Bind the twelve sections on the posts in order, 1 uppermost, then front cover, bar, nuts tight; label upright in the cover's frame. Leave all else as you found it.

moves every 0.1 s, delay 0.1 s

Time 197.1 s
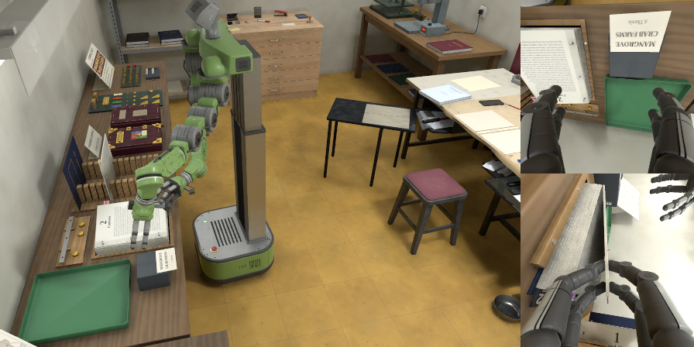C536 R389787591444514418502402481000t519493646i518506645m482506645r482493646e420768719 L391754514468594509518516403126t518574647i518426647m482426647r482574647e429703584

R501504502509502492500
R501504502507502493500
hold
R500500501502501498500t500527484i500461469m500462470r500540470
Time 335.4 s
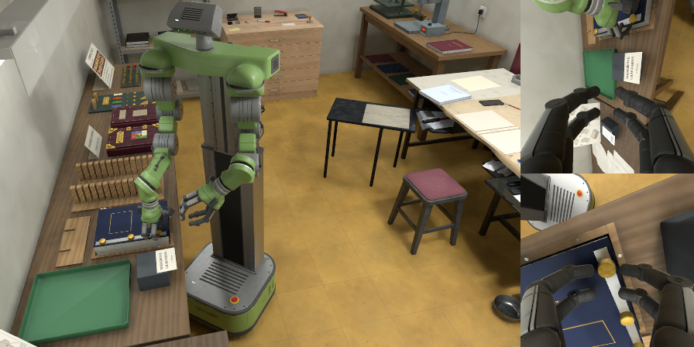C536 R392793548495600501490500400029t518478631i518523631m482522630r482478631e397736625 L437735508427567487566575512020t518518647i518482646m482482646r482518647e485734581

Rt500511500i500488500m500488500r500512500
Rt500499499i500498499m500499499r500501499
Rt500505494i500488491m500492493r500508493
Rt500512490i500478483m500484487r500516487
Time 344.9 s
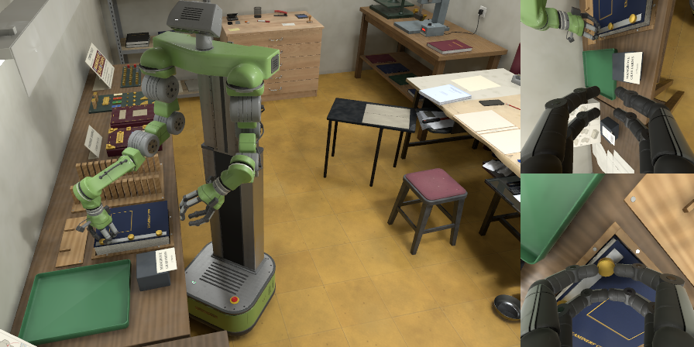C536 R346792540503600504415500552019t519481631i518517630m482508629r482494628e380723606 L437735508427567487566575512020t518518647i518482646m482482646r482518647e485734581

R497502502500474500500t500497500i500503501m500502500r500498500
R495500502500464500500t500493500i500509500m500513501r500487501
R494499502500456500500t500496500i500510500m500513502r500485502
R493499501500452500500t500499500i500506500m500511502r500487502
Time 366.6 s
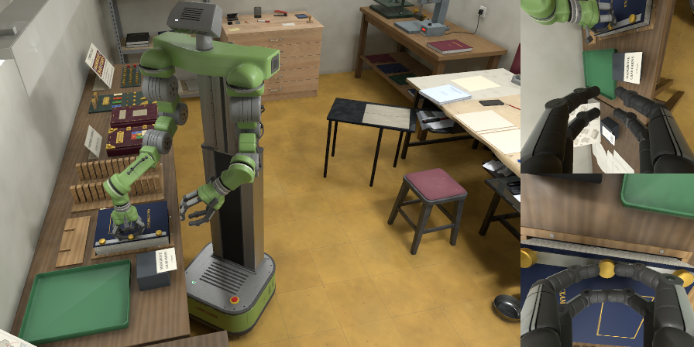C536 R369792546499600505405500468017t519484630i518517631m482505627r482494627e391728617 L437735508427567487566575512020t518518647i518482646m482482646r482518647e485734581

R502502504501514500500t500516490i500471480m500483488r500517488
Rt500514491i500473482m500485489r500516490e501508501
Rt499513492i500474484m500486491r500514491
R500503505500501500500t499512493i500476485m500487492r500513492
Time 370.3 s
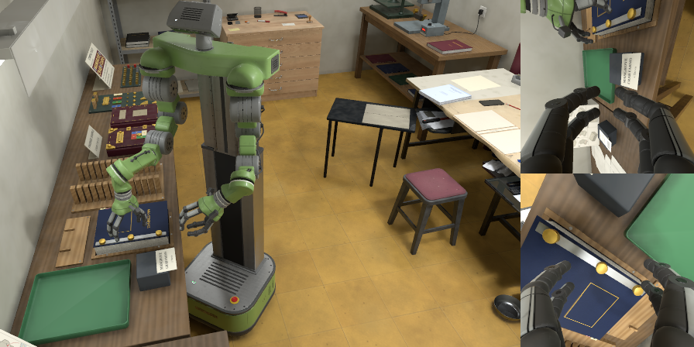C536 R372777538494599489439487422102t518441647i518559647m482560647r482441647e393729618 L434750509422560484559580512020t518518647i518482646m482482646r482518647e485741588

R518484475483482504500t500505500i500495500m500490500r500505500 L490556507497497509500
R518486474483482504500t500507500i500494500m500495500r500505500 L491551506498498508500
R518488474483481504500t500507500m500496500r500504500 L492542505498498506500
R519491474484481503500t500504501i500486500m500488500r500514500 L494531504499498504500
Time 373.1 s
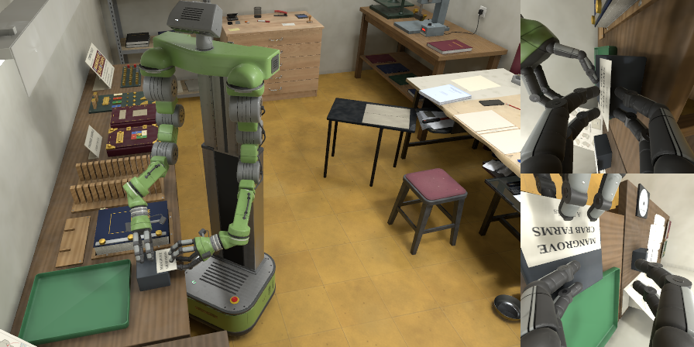C536 R396777500519565426516424437078t518454647i518548647m482548647r482453647e395746622 L419788509407526475525596507020t518518647i518482646m482482646r482518647e486755599

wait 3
Rt500496500 Lt500495500i500504500m500504500r500494500
Rr500499500
Lt500495500i500504500m500504500
Rt500495500 Lt500495500i500505500m500505500r500494500
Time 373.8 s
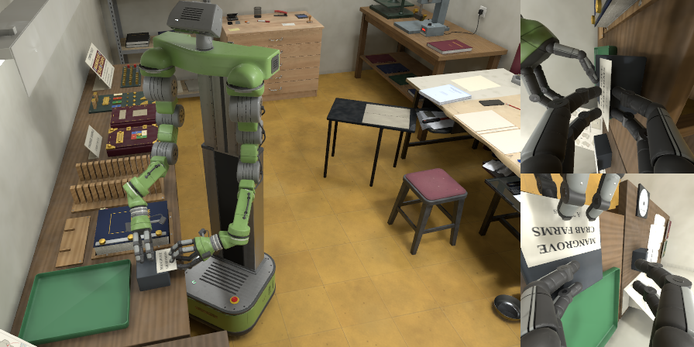C536 R396777500519565426516424437078t518453647i518548647m482548647r482452647e395746622 L419788509407526475526596507012t518513647i518485646m482485646r482513647e486755599

Rr500499500 Lt500495500r500494500
Lt500495500i500505500m500505500r500494500
Lt500495500i500505500m500505500r500495500
Lt500496500i500505500m500505500
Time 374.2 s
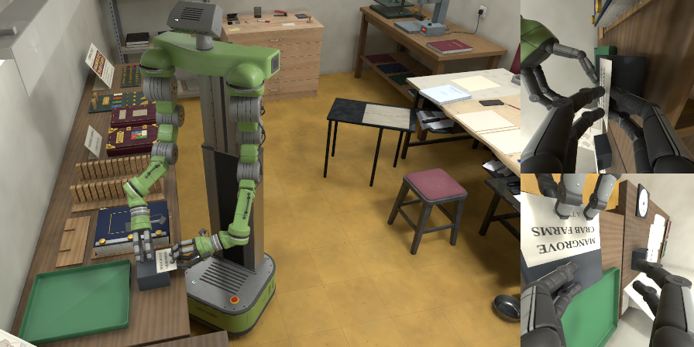C536 R396777500519565426516424437079t518453647i518548647m482548647r482452647e395746622 L419788509407526475526596507000t518507647i518490647m482490647r482506647e486755599

Rt500495500 Li500505500m500505500
Lt500494497i500508496m500508496r500490495
Lt500483490i500525486m500525486r500473484
Rt500494499 Lt500472481i500538472m500537472r500460470
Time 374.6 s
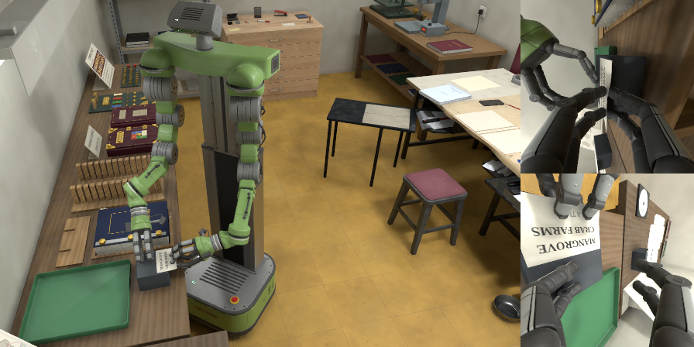C536 R396776500519565426516424437079t518453647i518548647m482548647r482452647e395746622 L419788509407526475525596507000t518505647i518492647m482492647r482506647e486755599

R500502501 L500499501500501497500t500471479i500541468m500541468r500458466
R500504501 L501497501502501492500t500472480i500540469m500540469r500460467
R500506502 L501496501504500487500t500473481r500461468
R500507502 L500494501504500483500m500539470
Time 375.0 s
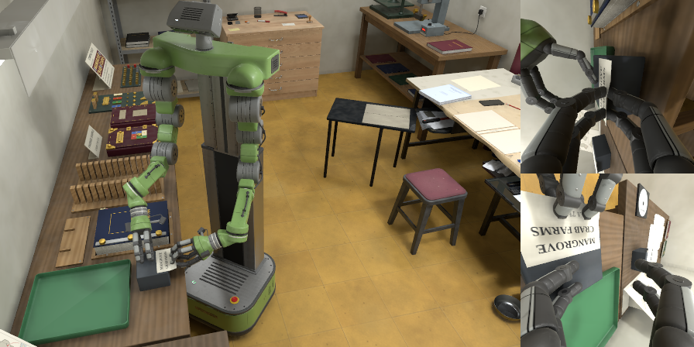C536 R396777500519565426515424437079t519453646i518548647m482548647r482452646e395746622 L418787509409534477532594509000t518503645i518493646m482494645r482503646e486754599

R500508501r500499500 L500493501505500481500
R500509501t499492501 L499493501505500481500
R500511501 L498492500505500481500
R500512500r500497501 L498492500505501481500
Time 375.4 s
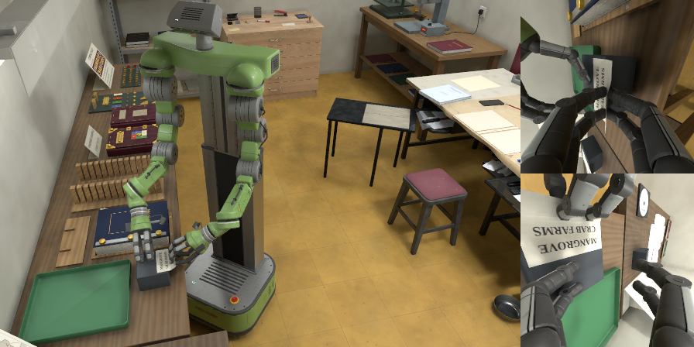C536 R396777500519565426515424437076t519456646i518548647m482548647r482455646e395746622 L418786509423560480558580515000t518503645i518493646m482494645r482503646e486751596

R501512500t499489501r500495501 L497492500505500482500
Rt499488501 L497493500505500483500
Rt499486500r500493500 L498495499504500486500
Rt499485500r500492500 L499495498503500490500
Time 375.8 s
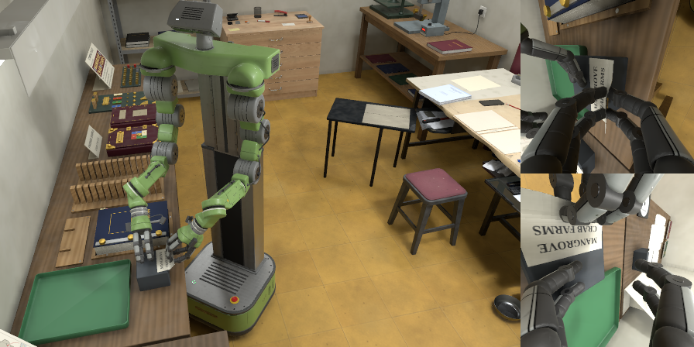C536 R396777501519565426516424437075t518457647i518548647m482548647r482456647e395746622 L417784509438577484574564519000t518503645i518493646m482494645r482503646e484749590

Rr500491500 L500494498
Rt500484500r500491500 L501494498501500498500
Rt500483500r500490500 L501495499
Rt500483499r500490499 L501495500
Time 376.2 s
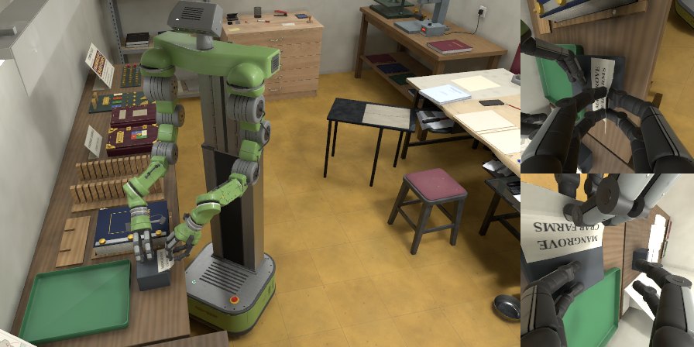C536 R396777501519565426516424437076t518456647i518548647m482548647r482455647e395746622 L418782509443581485578559521000t518503645i518493646m482494645r482503646e483747587

Rt500483499r500490499 L501495499
Rt500482499r500490499 L502494499
Rr500490499 L502495499
R500514500t500482499r500489499 L501495499
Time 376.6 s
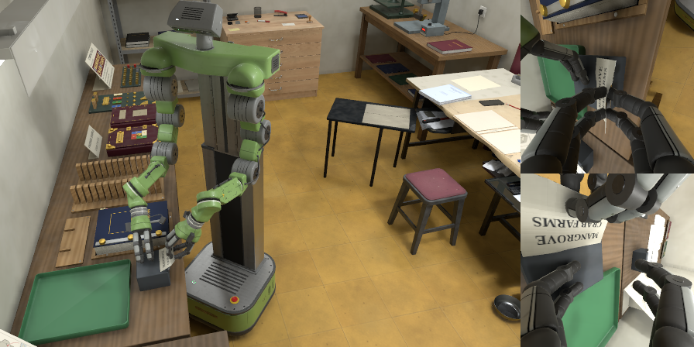C536 R396777500519565426516424437078t518454647i518548647m482548647r482454647e395746622 L419779509443581485578559521000t518503645i518493646m482494645r482503646e483746587

Rt500482498 L502495499500500501500
Rt500494500i500495500m500495500r500501500 L503494500499500504500
Rt500502501i500489500m500489500r500509500 L503494500498500507500
Rt500507500i500484499m500484499r500515499 L504495500497501510500
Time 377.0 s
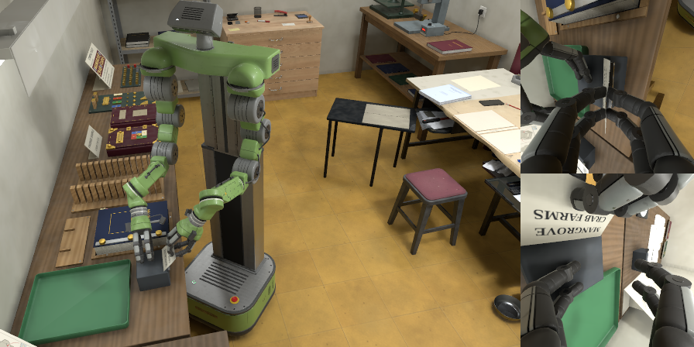C536 R396778501519565427516424437069t518458646i518544647m482543647r482458646e395746622 L420776510439578484575563520000t518503645i518493646m482494645r482503646e484746589

Rt500503501i500492500m500492500r500507500 L506497500497501513500
Rt500497501i500501500m500501500r500499500 L508499501496500516500
Rt500492501i500506500m500506500r500493500 L508499501496499516500
Rt500491501i500507500m500507500r500492501 L507500501496500515500
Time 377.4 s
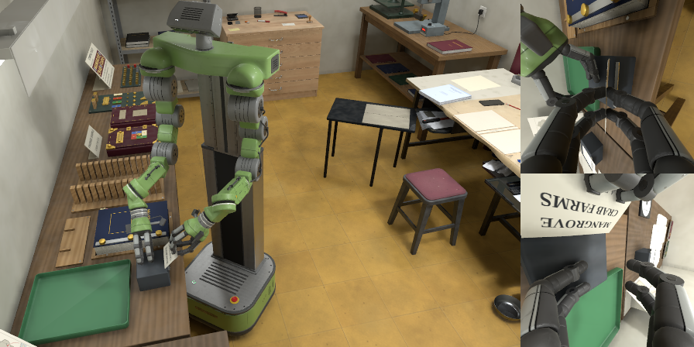C536 R396779501519565427516424437056t518465646i518537646m482537647r482465646e395746622 L422775510426565481563576516000t518503645i518493646m482494645r482503646e486748594

Rt500491501i500506500m500506500r500492501 L506500501497500512500
Rt500491501i500505500m500505500r500492501 L504501501498500509500t500474482r500461469
Rt500491501m500504500 L502500501498500506500
Ri500503500r500492500 L501501500
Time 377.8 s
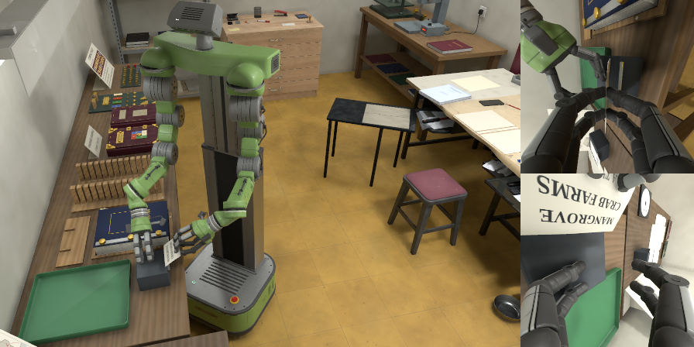C536 R396779500519565426516424437065t518462646i518544646m482543647r482462646e395746622 L424774510417551479550586513000t518503645i518493646m482494645r482503646e486749599

Rt500491501m500502500r500492500
hold
Rr500492500
Rm500501500
hold
Ri500501500r500492500 L500501499
L500501498
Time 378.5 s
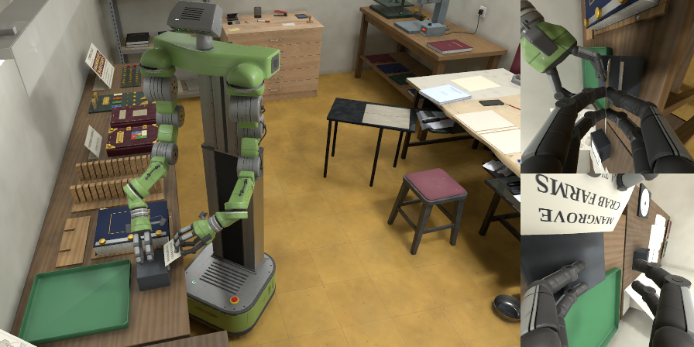C536 R396778500519565426516424437068t518462646i518546646m482546647r482462646e395746622 L424775510416550478549587512000t518503645i518493646m482494645r482503646e486750600

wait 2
L500500500
R500505501 L499499501t500476485i500537473m500536474r500463473
R499493502m500501500 L492494504500502500500t500482489i500530480m500530481r500470480
R494480506502500500500 L483490508500506500500t500485493i500526485m500525486r500475485
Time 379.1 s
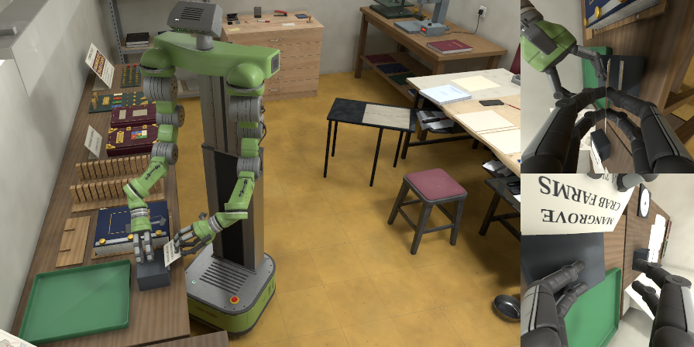C536 R396778500519565426516424437069t518462646i518546646m482546647r482461646e395746622 L424775510416550478549587512000t518503645i518493646m482493645r482503646e486750600

R477476517507499499500t500494500r500495500 L471490514500510501500t500488494i500522488m500522489r500478488
R459481529513498498500t500497500i500502500m500502500r500497500 L461492521500513501500t500489495i500519490m500519490r500481490
R449488537517497497500 L454494525500514501500t500490495i500517491m500517491r500483491
R445491541519497496500m500501500 L451494525500515501500t500491496i500516492m500516492r500484492
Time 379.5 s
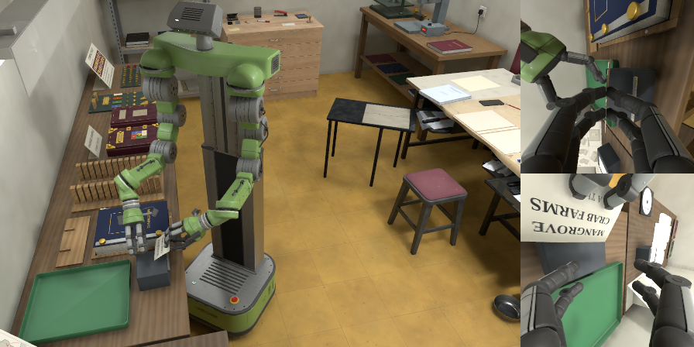C536 R385771509522573435516432428079t518453647i518547646m482547647r482453646e392741621 L410771517414550491549587505000t518504646i518493646m482493646r482504646e486749595

R445494542520497496500 L451496526500514501500t500492496i500515492m500515492r500485492
R446497544520497497500 L453497528500512501500i500514493m500514493r500486493
R449501547521497497500 L455499532500508502500
R453505550523497497500 L456500535500504502500t500492496i500513493r500487493
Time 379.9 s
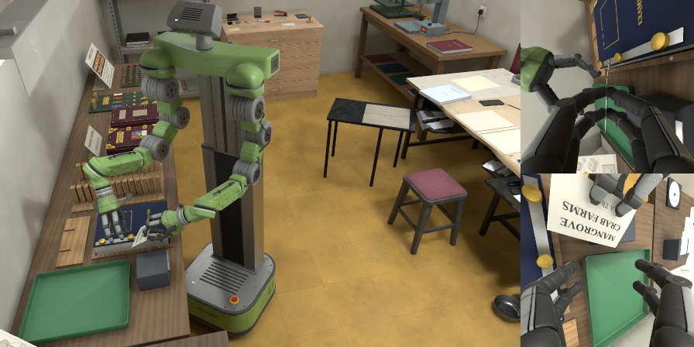C536 R363770527529586458516453413080t518452647i518548646m482548647r482453646e383733616 L390769528413549507548587496000t518505646i518493646m482493646r482504646e483750590

R457509553523496496500 L459502538500499501500t500493497i500513494m500513494
R460513553523496496500 L462504541500494501500
R465515550521497497500 L464508544500489502500r500487494
R472514545519497498500 L467509544500486502500
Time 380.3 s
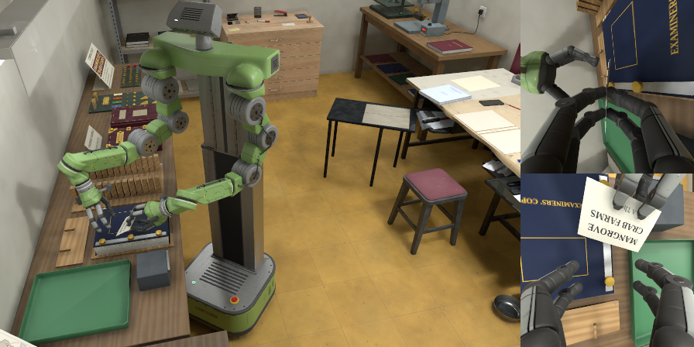C536 R345774549536593488518481404080t518452647i518548646m482548647r482452646e374724613 L373771544412547504547588498000t518505646i518493646m482493646r482504646e486750593

R479512536515497498500e485482494 L471508543500485502500i500512494
R485509526512498499500e488485495 L473507540499486502500e504500499
R493504514507499500500 L478509532499489501500
R499502506 L484513523500492499500
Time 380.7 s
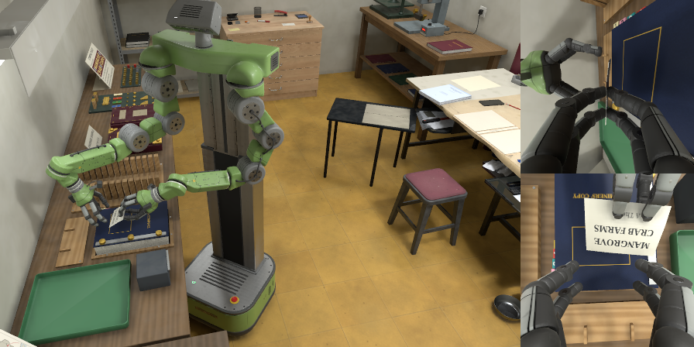C536 R338778562538592505521497402080t518452647i518548646m482548647r482452646e369719611 L361774559412546488546589506000t518505646i518493646m482493646r482504646e488749594

L490513512501495498500
L495518505502498496500
L499515502502500495500
L502510501501500494500
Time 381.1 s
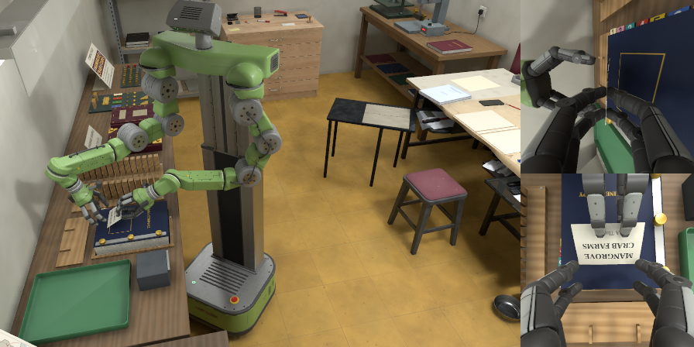C536 R337779563538592508521500402080t518452647i518548646m482548647r482452646e369719611 L356780565415549481548587511000t518505646i518493646m482493646r482504646e485751593

L503506500501500495500
L503504501501500495500
L503504501501500495500
L503503501501500495500
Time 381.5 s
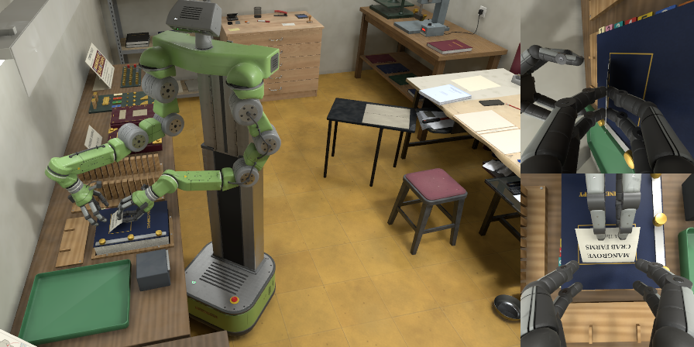C536 R337779563538592508521500402080t518452647i518548646m482548647r482452646e369719611 L357784565419556482554583512000t518505646i518493646m482493646r482504646e483750592

L504504500501500496500
L504504501501500496500
L504504501501500495500
L503503501501500495500
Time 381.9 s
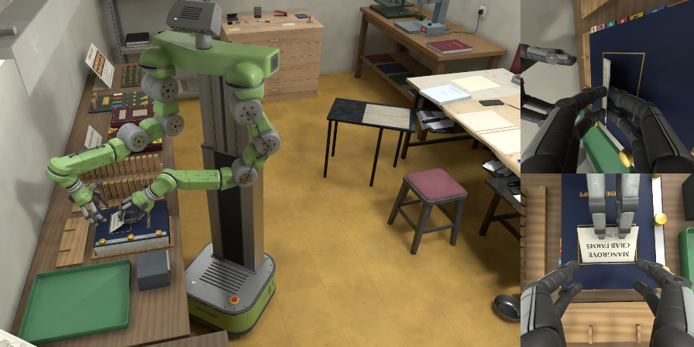C536 R337779563538592508521500402080t518452647i518548646m482548647r482452646e369719611 L358786565423561483560579513000t518505646i518493646m482493646r482504646e482750592

hold
hold
hold
hold
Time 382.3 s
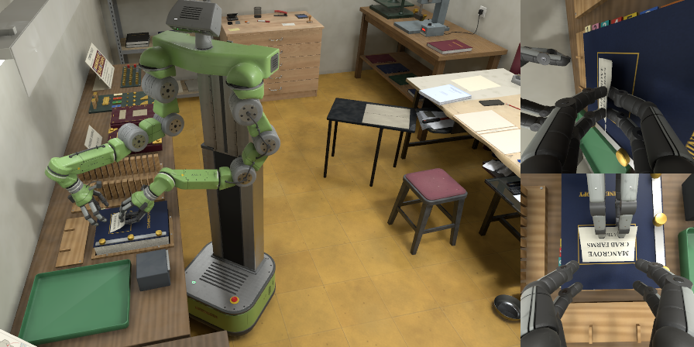C536 R337779563538592508521500402080t518452647i518548646m482548647r482452646e369719611 L358787565426565483563576514000t518505646i518493646m482493646r482504646e481749592

L501499501
R502500500 L502499501
L502499501
hold
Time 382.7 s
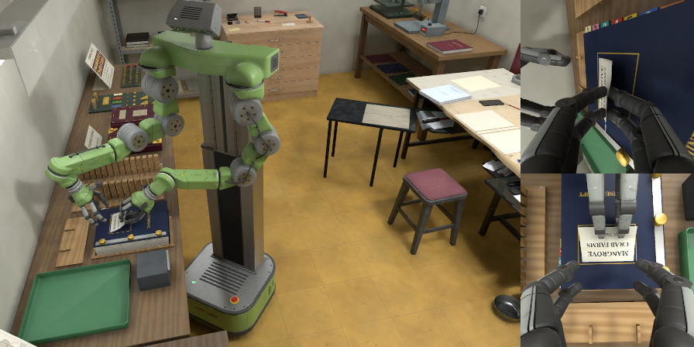C536 R337779563538592508521500402080t518452647i518548646m482548647r482452646e369719611 L358787565425565483563576514000t518505646i518493646m482493646r482504646e481749592

L501499501
hold
R503499501500500499500
R513503503501500496500 L501500501500499500500
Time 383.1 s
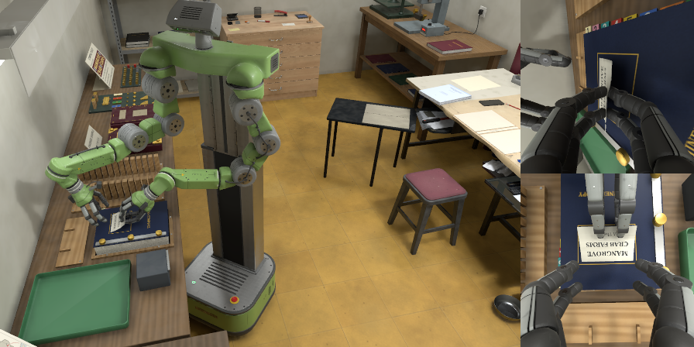C536 R337779563538592508521500402080t518452647i518548646m482548647r482452646e369719611 L358787566425565483563576514000t518505646i518493646m482493646r482504646e481749592

R522507505502500493500 L500502501500498500500
R527510506502500492500
R526511506501500493500
R520512505501500495500
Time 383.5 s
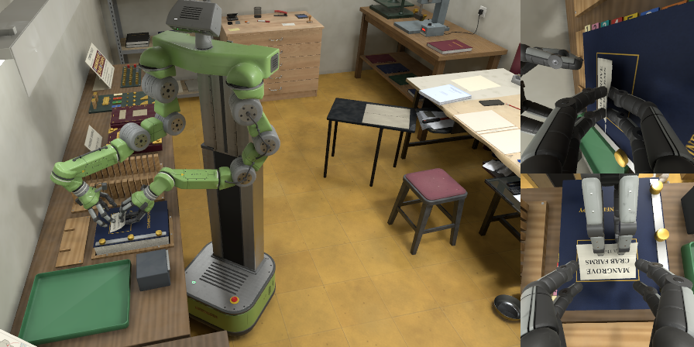C536 R346782565547588510521500402080t518452647i518548646m482548647r482452646e371719612 L358788566426565482563576515000t518505646i518493646m482493646r482504646e480749592

R513512503501500497500
R507512502
R504511501500500499500
R503507501
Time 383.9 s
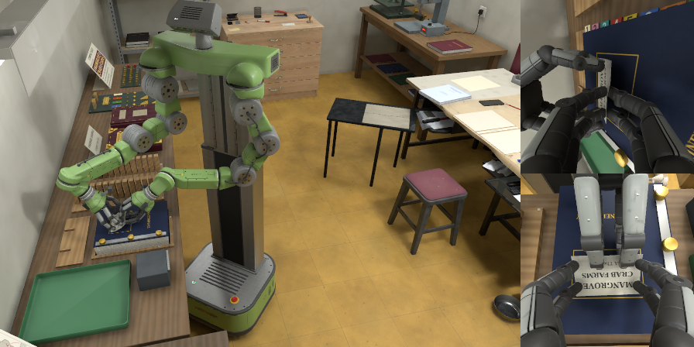C536 R351788566550586511521500402080t518452647i518548646m482547646r482452646e373722613 L358788566426565482563576515000t518505646i518493646m482493646r482504647e480749592

R502504501
hold
hold
Rm500502501r500501501 Lt500496498i500506497m500506497r500493497
Lt500501500i500501500m500501500r500499500
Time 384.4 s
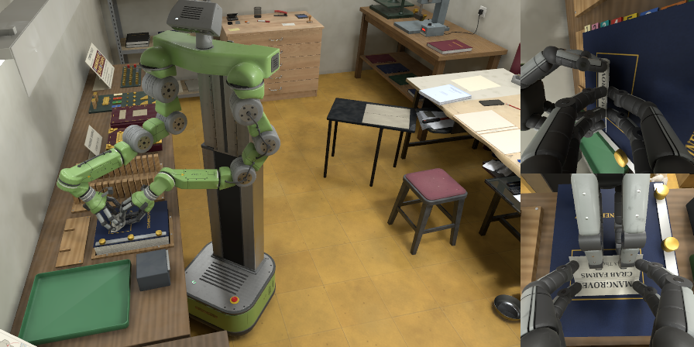C536 R351788566550586511521500402080t518452647i518548646m482547646r482451646e373722613 L358788566426565482563576515000t518505646i518493646m482493646r482504647e480749592

Li500499500m500499500r500501500
Lt500502500i500498500m500498500r500502500
Lt500502500i500497500m500498500r500502500
Rm500503500 Lt500503500i500497500m500497500r500503500
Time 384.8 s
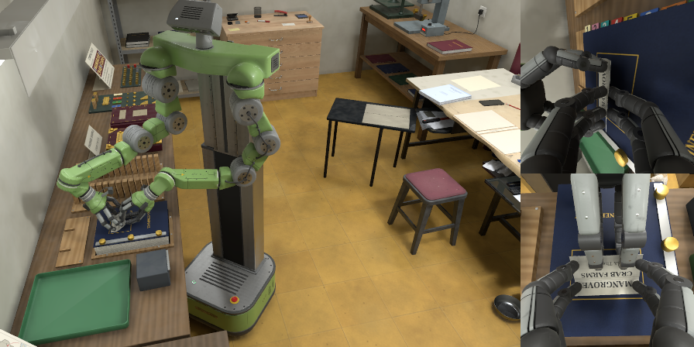C536 R351788566550586511521500402080t518452647i518548646m482547647r482451646e373722613 L358788566426565482563576515000t518507647i518492646m482491646r482506647e480749592

Lt500510500i500491500m500492500r500511499
Lt500517499i500486500m500486500r500519498
Lt500518499m500488500r500520498
Rm500503500r500502501 Lt500513498i500493500m500493500r500517498
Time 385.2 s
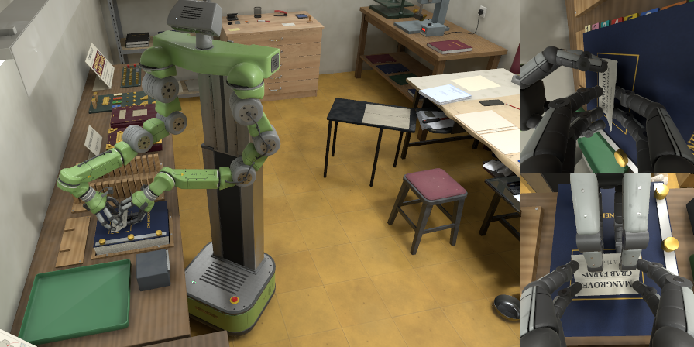C536 R351788566550586511521500402080t518452647i518548646m482547646r482451646e373722613 L358787566425564482562577515023t518521646i518481646m482481646r482517646e480749592

Lt500508499r500514499
Lt500504500i500502499m500503499r500507500
Rm500502501 Lt500489498i500517494m500518494r500487497
Rm500501501 Lt500477493i500532486m500532485r500470489
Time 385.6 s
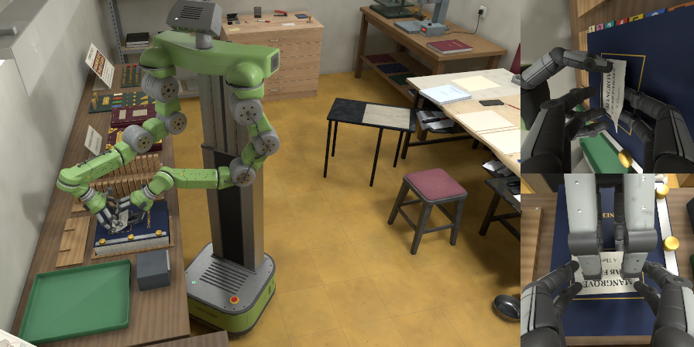C536 R351788566550586511521500402080t518452647i518548646m482549646r482452647e373722613 L357786566425564482562577515032t518526645i518478646m482479646r482521644e480749592

Lt500470487i500539477m500539477r500461479
Lt500485494i500520490m500519490r500477488
Lt500492498i500508498m500512496r500483494
Rm500501501 Lt500499502i500500503m500503501r500493499
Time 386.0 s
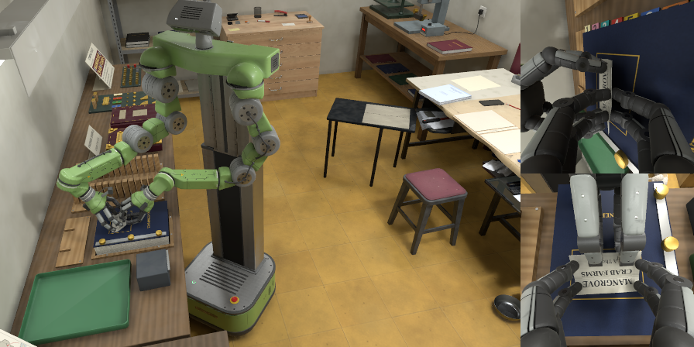C536 R351788566550586511521500402080t518452647i518548646m482549647r482452647e373722613 L358788566426565482563576515000t518511641i518499638m482497639r482508641e480749592

Rm500500501 Lt500505503i500492505m500496503r500502502
Lt500507503i500491505m500495503r500504502
Lt500507502i500490504m500494503r500505502
Li500493503m500493503r500505502
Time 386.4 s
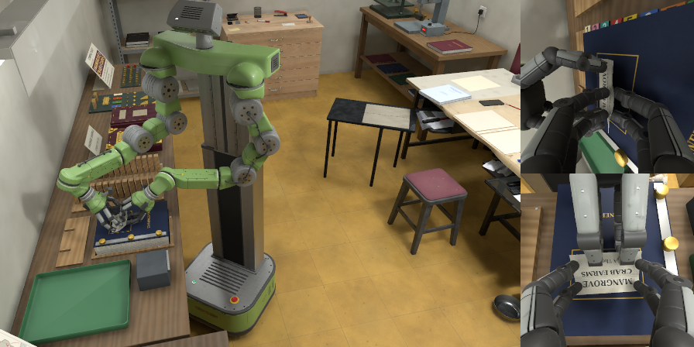C536 R351788566550586511521500402080t518452647i518548646m482549647r482452647e373722613 L358787566426565482563576515005t518514645i518494643m482494642r482509644e480749592

Lt500501500i500497501m500496501r500503501
Rm500499500 L500499500t500499499i500502499m500501499r500499499
L500497500t500498500m500504499r500497499
Lt500499500i500502499m500502499r500499499
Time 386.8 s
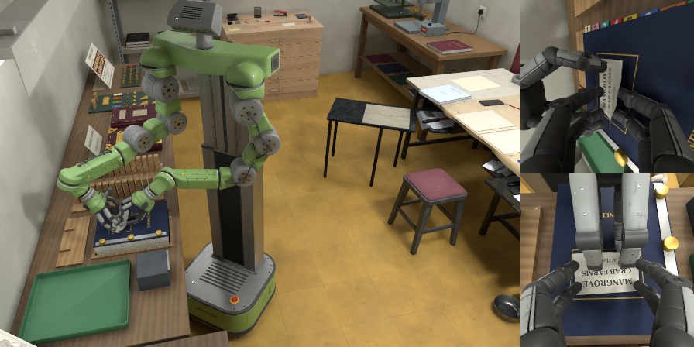C536 R351788566550586511521500402080t518452647i518548646m482549647r482452647e373722613 L358787566426565482563576515013t518518645i518488645m482489644r482513645e480749592

Rm500499500 Lt500502500i500499499m500500499r500501499
Lt500503500i500498500m500498500r500502500
Lt500507500i500492501m500492501r500508500
Lt500511501i500487502m500486502r500514501
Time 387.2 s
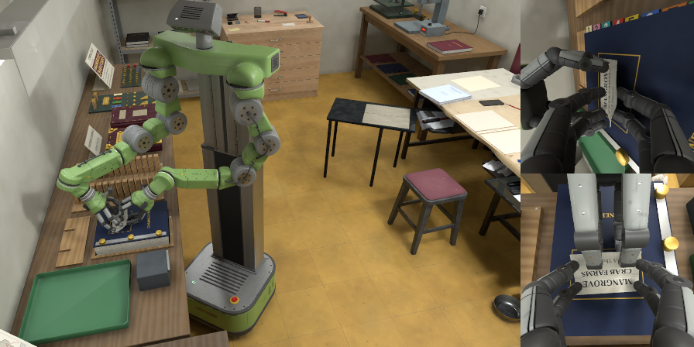C536 R351788565550586511521500402080t518452647i518548646m482549647r482452647e373722613 L358787566426565482563576515013t518519645i518489644m482491643r482514645e480749592

Rm500498500 Lt500512500i500487502m500486502r500515501
Rr500501500 Lt500510501i500490502m500490502r500514502
R502504502 Lt500509500m500494501r500512501
Lt500508501m500497501r500511502
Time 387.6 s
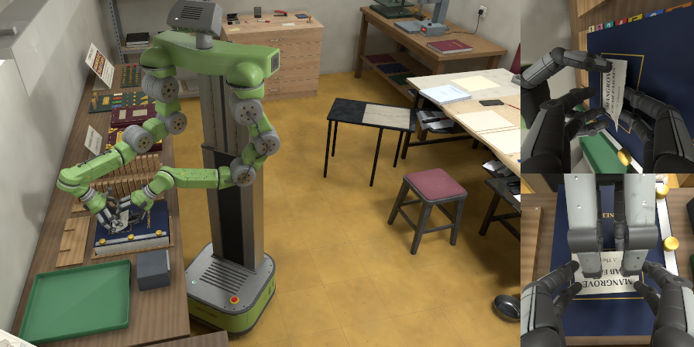C536 R351788565550586511521500402080t518452647i518548646m482549646r482452647e373722613 L357786566425564482562577515036t518528646i518476646m482477646r482524645e480749592

Lt500499500i500505499m500504499r500499500
Lt500491499i500515496m500514497r500487497
Rm500497501 L505504501t500483496i500525491m500524492r500476492
L506501501t500485496i500521492m500522492r500478492
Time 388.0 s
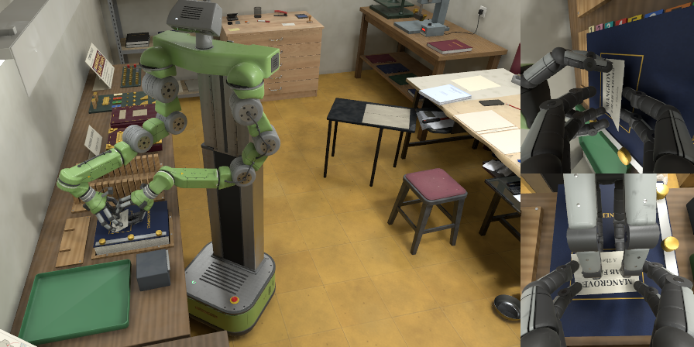C536 R351788566550586511521500402080t518452647i518548646m482549646r482452646e373722613 L358786566426564482563576515031t518526645i518479645m482479645r482522646e480749592

L508497502t500506502i500486503m500487503r500511502
Rr500502501 L511495503i500478507m500478507r500520504
L510495502m500478506r500522503
Lt500504501m500491502r500515501
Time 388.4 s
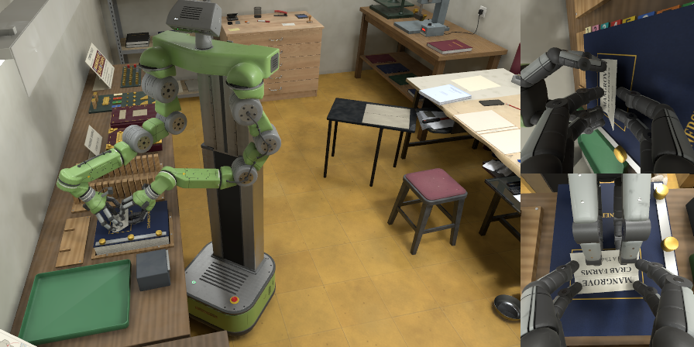C536 R351788566550586511521500402080t518452647i518548646m482547647r482453646e373722613 L361786567426564482563576515030t518525646i518478646m482478646r482524647e483749592

hold
Rr500500501 Lr500508500
R500500500500500500500 L500500500500500500500
Lr500506500
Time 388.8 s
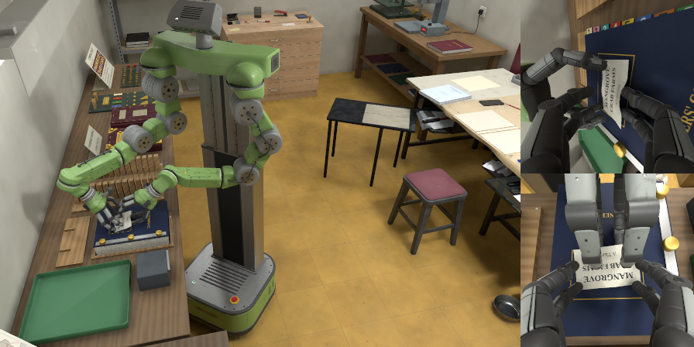C536 R351788566550586511521500402080t518452647i518548646m482547647r482453647e373722613 L361785567426564482563577515037t518527647i518474646m482473647r482530647e483749592

Rm500501500 Lr500505500
Rr500499500 Lr500503500
Lr500502500
Rm500502500 Lr500501500
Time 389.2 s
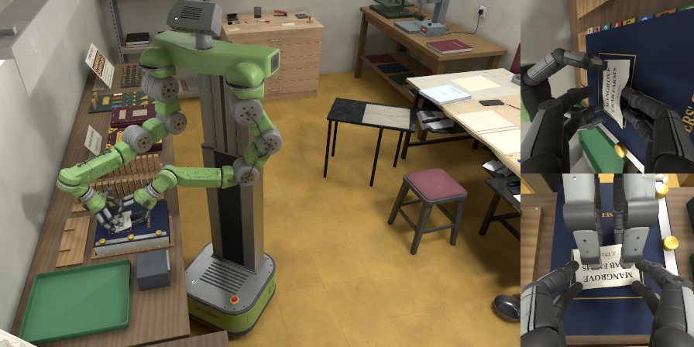C536 R351788565550586511521501402080t518452647i518548646m482547647r482453647e373722613 L361785566425564482562577515037t518527647i518473646m482473647r482531647e483749592

Lr500501500
R501498501 Lr500501500
R501495501 Lr500500501
R502493501500499500500 Lr500500501
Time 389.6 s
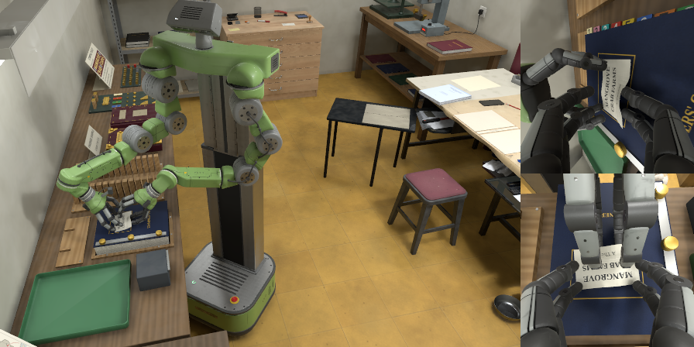C536 R351787566550586511521500402080t518452647i518548646m482548647r482452647e373721613 L361785566426564482563576515037t518527647i518473646m482473647r482530647e483749592

R503494500500498500500 Lr500499500
R505497500500496500500
R506499500500494500500
R505502500500495500500
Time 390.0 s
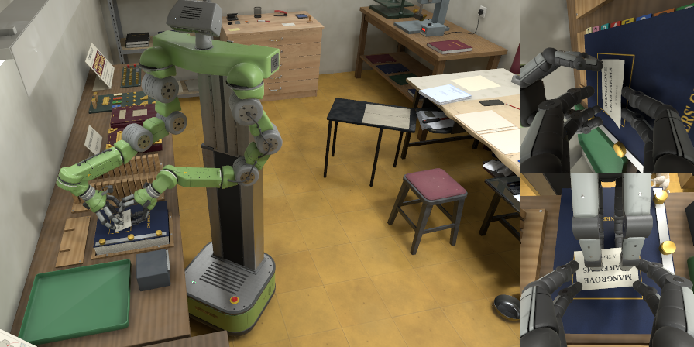C536 R352786566549586513525500403080t518452647i518548646m482548647r482452647e373720613 L361785566426565482563576515037t518527647i518473646m482473647r482528647e483749592

R503504500
R502504501 Lr500499500
R501503501
hold
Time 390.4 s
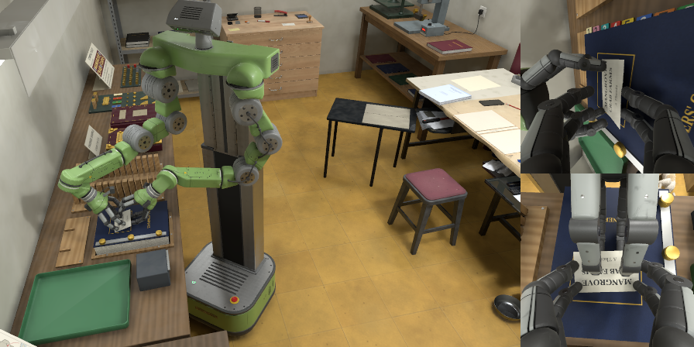C536 R353787566549586515528501404080t518452647i518548646m482548647r482452647e374721612 L361785566426564482563576515037t518527647i518473646m482473647r482528647e483749592

hold
R499499500500501500500
R498499500500502500500
R497499500500503500500
